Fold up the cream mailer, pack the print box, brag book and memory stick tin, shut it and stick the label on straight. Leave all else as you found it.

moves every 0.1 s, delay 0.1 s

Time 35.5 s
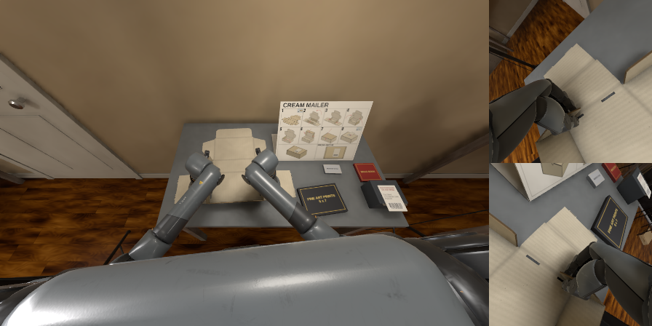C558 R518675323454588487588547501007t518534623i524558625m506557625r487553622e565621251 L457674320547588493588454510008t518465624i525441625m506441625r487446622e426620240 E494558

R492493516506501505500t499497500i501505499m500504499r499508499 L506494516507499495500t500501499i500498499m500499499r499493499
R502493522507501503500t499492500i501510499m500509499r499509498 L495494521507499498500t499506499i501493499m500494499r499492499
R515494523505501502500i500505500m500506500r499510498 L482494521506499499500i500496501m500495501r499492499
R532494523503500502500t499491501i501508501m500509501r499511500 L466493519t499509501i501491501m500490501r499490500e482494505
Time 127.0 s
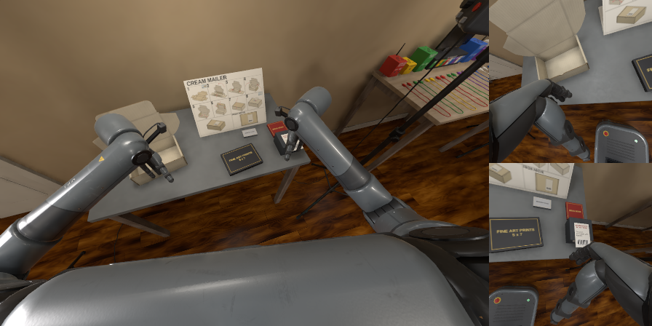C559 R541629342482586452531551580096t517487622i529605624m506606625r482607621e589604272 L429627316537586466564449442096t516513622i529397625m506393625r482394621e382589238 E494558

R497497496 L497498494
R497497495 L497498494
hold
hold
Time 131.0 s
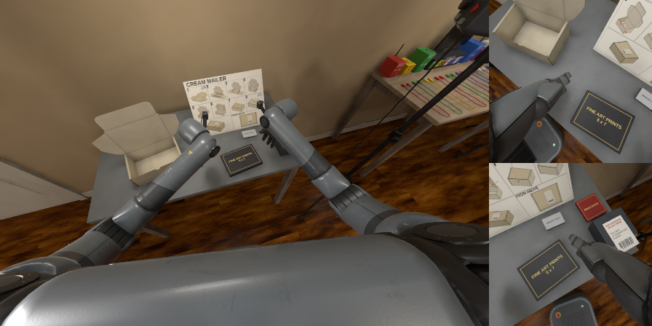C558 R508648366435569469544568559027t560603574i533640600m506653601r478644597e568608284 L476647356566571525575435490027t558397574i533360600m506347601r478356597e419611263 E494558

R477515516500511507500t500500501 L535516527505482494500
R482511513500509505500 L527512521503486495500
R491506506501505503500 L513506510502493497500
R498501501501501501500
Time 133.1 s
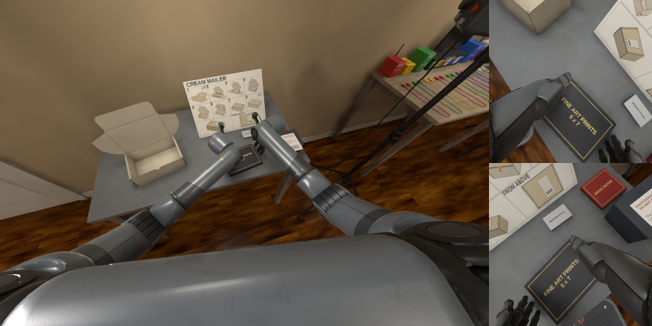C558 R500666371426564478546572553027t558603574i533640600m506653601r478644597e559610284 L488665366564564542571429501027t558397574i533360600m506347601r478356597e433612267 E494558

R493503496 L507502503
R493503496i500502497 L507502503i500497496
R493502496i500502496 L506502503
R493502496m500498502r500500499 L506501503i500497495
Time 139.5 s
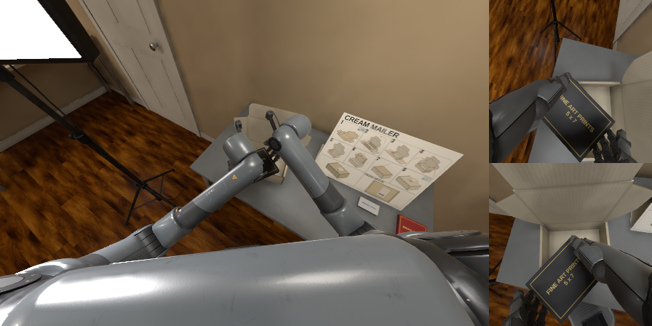C558 R511637342426565481549570551029t558603574i533643597m506654600r478645596e574617260 L505637340564566539572430499029t558397574i533357597m506346600r478355596e435616259 E494558

R498497502499515504500m500489511r501494506 L513494514501519496500
R501499506499518503500m500488513r501493508 L515496518501520496500
R502500510499520504500m500487513 L517498521501522496500i500500499m500511512e493486525
R504502513500520504500m500486514 L518500523501523495500r501507508e491481530
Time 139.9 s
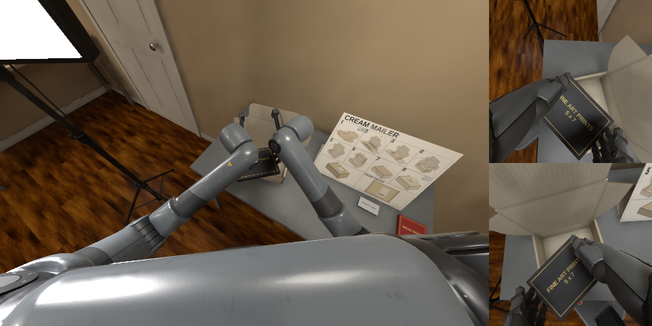C558 R514636345424565501561571537029t558603574i533643597m506655599r478646595e571618257 L509636345573566521569430480030t558397574i533357597m506346599r478355595e432612268 E494558

R504504516500520504500r501492508 L519501525501522495500i500500499e495479531
R504505518500520504500m500486514r501493508 L520503525501521496500i500499497m500512513r501508509e503481529
R504505519501518504500m500486514r501493508 L521504524500520496500e510482526
R503506519501516503500m500486514 L520505522500518495500i500498496r501509509e511481524
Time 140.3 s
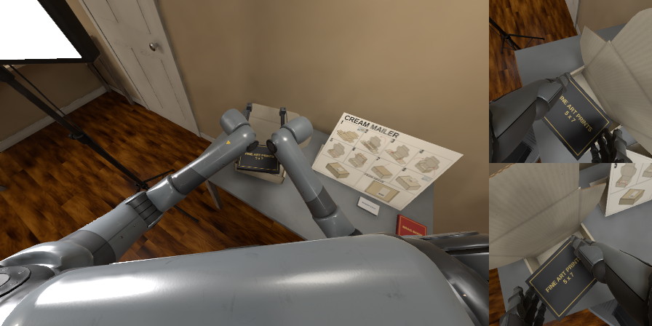C558 R519638353428565523569571517029t558603574i533643597m506654600r478645596e567619258 L514638356575566497559430460028t558397574i533359599m506346600r478355596e433603281 E494558

R502507518501513503500 L519505520500515496500i500497495m500512512e510478524
R498504513501508504500m500486513r501494506 L515504512500509496500i500497495e507485516
Rm500486513 Li500497494m500512511
R493497502 Li500496493m500510510r501508508
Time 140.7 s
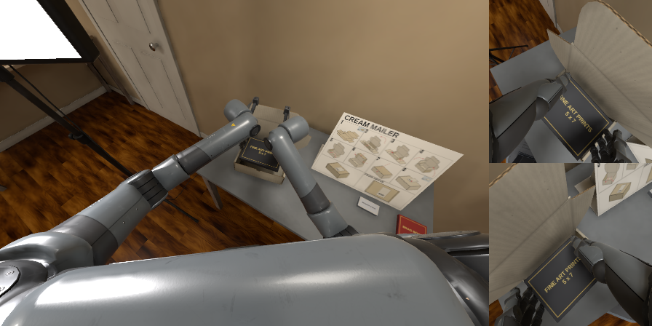C558 R523642359433565535571571504028t558603574i533643597m506653601r478644598e565619259 L517640364574565485552430450028t558397574i533359599m506347602r478356597e435596288 E494558

Rm500486513 L509498495499501496500i500496492m500511510
Li500498497
L509499496i500500502
R492499503 Li500500502
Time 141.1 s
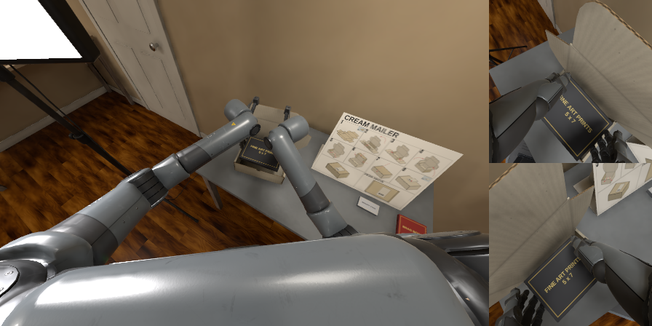C558 R523641359433565535571571504028t558603574i533643597m506653601r478643598e565619260 L517640364574566485551430450030t558397574i534355591m506348602r478356597e435596289 E494558

R494503505502498503500r501495505 L510503498499500496500i500503504
R496509507502496504500 L511510500499498496500m500511511
R496514506502496504500r501496504 L511515500499498496500
R494516504 L511518498
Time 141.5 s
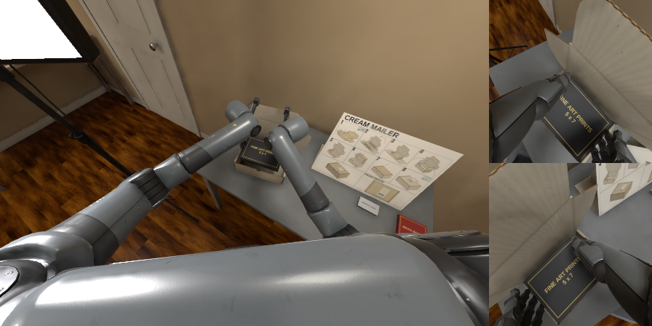C558 R524645361432565534570571506028t558603574i533643597m506653602r478643598e566619260 L518644365574566487553430451029t558397574i533357596m506347601r478356597e437596289 E494558

R493518502 L509519496
R492518501 L508519495m500510510r501507508
R492520501 L508521495
R493522501 L509522495
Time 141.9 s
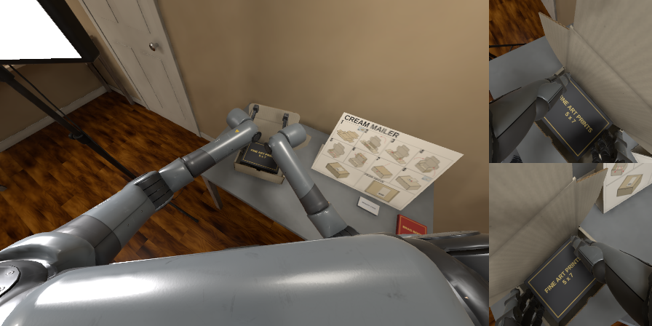C558 R524653361432565533571571506028t558603574i533643597m506653601r478644598e565620258 L518652365574565487553430452029t558397574i533357596m506347601r478356597e439598287 E494558

R493521501e501500497 L509522496
R492519501 L509521497r501507507
R492516501 L509517496r501506507
R492511501 L508512495
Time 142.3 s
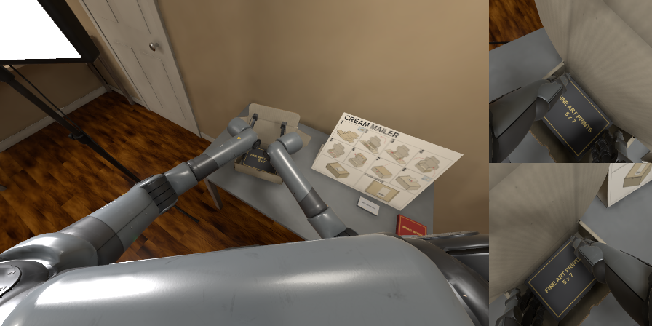C558 R524663361432565533571571506028t558603574i533643597m506653601r478643598e565620257 L518662365575565487553430452029t558397574i533357596m506347601r478356597e442599286 E494558

R492505501r501497504 L508506496
Lr501510510
Rm500487513 Lr501511510
Lr501510510
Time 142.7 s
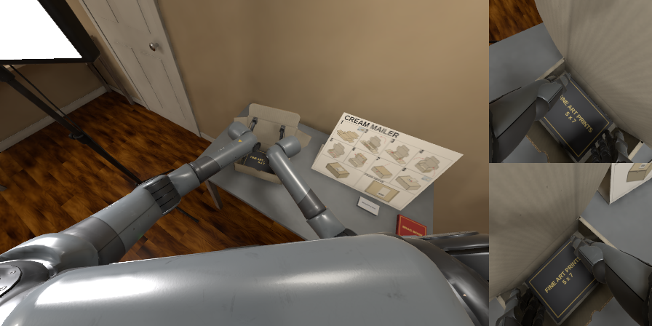C558 R524666361432565534571570507028t558603574i533643597m506653601r478644598e565620257 L518665365575565487553430452028t558397574i533357596m506348602r478356598e443599286 E494558

Rr501497503 Lr501507507
R493499502r501497503 L509499496m500509509r501506505
R495500501502502502500 L507500498500500498500r501505505
R496501500502504500500 L505500499502500499500
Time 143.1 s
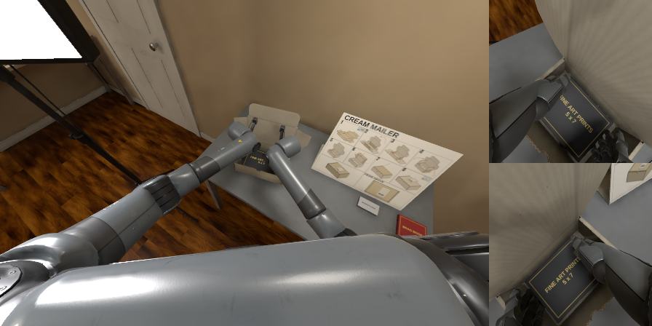C558 R524666361433566535572570506028t558603574i533643597m506652602r478643598e565620256 L518665365574566487553431451028t558397574i533357596m506348603r478357598e443599286 E494558

R497501500501504499500m500488511 L503500500502500500500m500508508r501505505
R498501500501504500500m500488511 L502501500501500500500
R498500500501502501500m500488510r501500500 Lr501503503
R497500500m500490508r500502498
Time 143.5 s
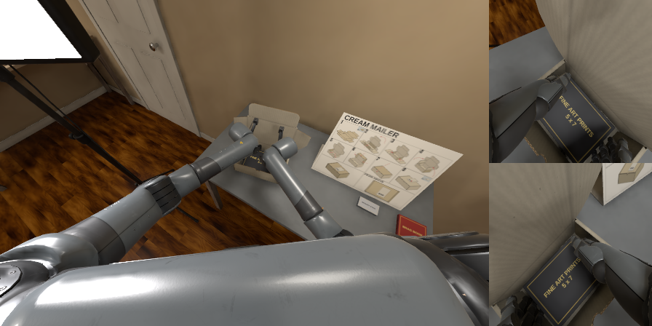C558 R525667361437568539574567502026t558603574i533643597m506648606r478641600e564620256 L518666366572568489555433450027t558397574i533357596m506351606r478359600e443600286 E494558

Rr500503497 Lm500505505r500501501
Rm500492507 Lm500504504r500502502
R496499499504500501500m500495505 L502499497503500497500
R495499495510500499500m500496504 L500498493509500494500m500504503r500501501e480512486
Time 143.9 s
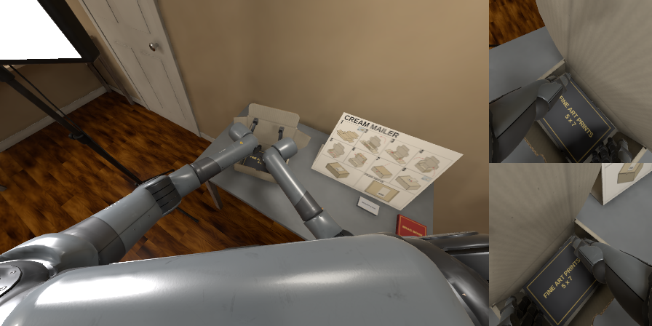C558 R524667361438567540574567503026t558603574i533643597m506648606r478644597e563620255 L517666366573568491555434449027t558397574i533357596m506350605r478358599e442600285 E494558

R495498490516499497500m500496504 L498498489515501492500m500503503e472518478
R495497488519499497500 L497498487517501491500m500502502
R495496492513500498500m500496503 L499497490511501493500m500501501r500500501
R498495502499500502500m500497503 L503496499498500499500m500501501
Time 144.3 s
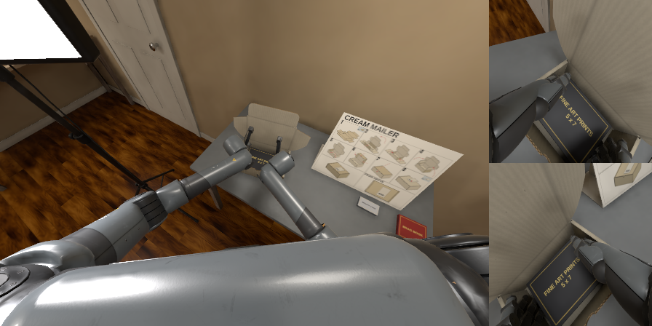C558 R524666358441561554578560517026t558603574i533643597m506649605r478644597e565621245 L516665363579561503548440436027t558397574i533357596m506350604r478357599e433607276 E494558

R501496510487500505500m500498502 L507496508487500504500m500500501r501500500
R502496514482500506500m500499502e499497534 L509496512482500507500m500500501
R501494512484499505500 L507494510485500506500m500501501r500499498
R500488507m500498502 L505488504493501503500m500504504r500501500
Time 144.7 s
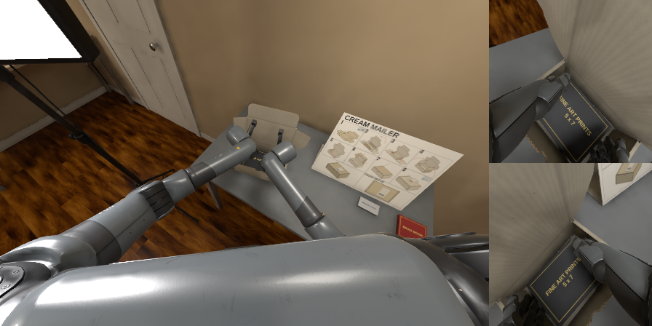C559 R524665360437567540574568503027t558603574i533643597m506652603r478644597e564620255 L518664365574567491554433450028t558397574i533357596m506348603r478356597e440600285 E494558

R498480501499499502500 L503480499498501500500
R497470498502499503500 L502471496499501497500m500502501r500501501
R498464497502499503500m500502498 L498465496499502496500m500497496r500499500e484496503
R501461494501499503500m500503496 L494461496499502497500
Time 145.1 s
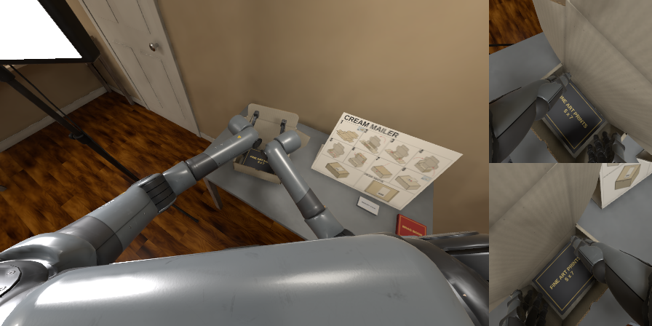C558 R523653361434564539571570504026t558603574i533643597m506649605r478644597e564620257 L519652365575565488552430450027t558397574i533357596m506350604r478356597e438598287 E494558

R505461488500499502500m500503496 L488460494499501498500m500497497
R509463478m500502498e508501489 L479462489
R510470476 L477470488
R506484485 L486485492
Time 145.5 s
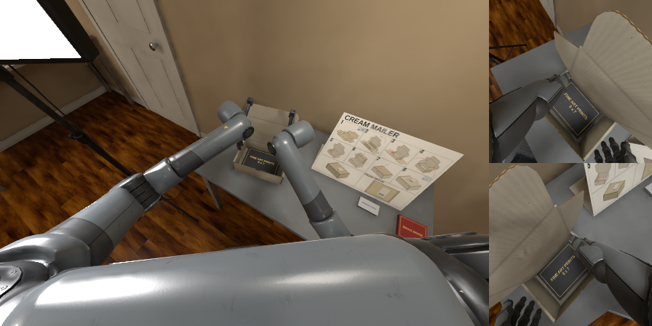C558 R526637353433563539570571505028t558603574i533643597m506653601r478644597e566620252 L511636361576563487550429450029t558397574i533357596m506347601r478356597e427598285 E494558

hold
hold
hold
hold
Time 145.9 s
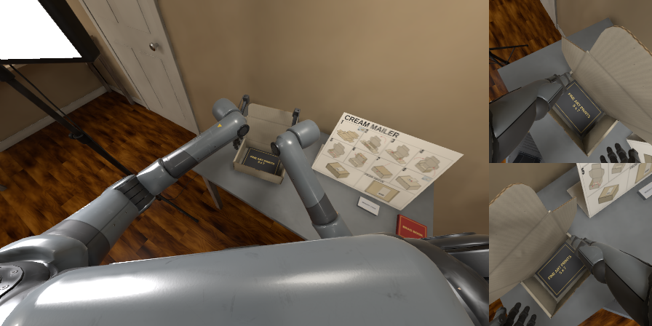C558 R527637352433563539570572505028t558603574i533643597m506653602r478644597e566620251 L510636360576563486550429451029t558397574i533357596m506347601r478356597e426598284 E494558

hold
R499499498 L500498498
R499499499
hold
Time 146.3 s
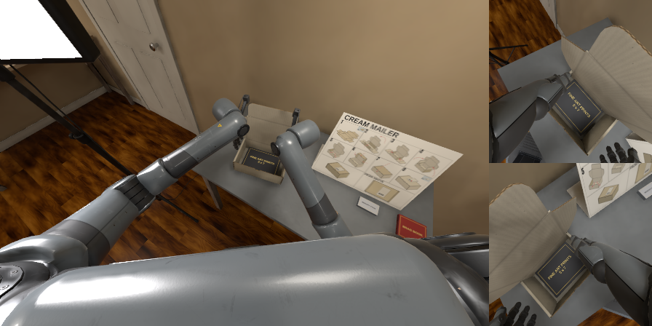C558 R527636352433563539570572505028t558603574i533643597m506653602r478644597e566620252 L510635360576563487550429450029t558397574i533357596m506347601r478356597e426598285 E494558

L500500500
hold
B500500500
B496500496
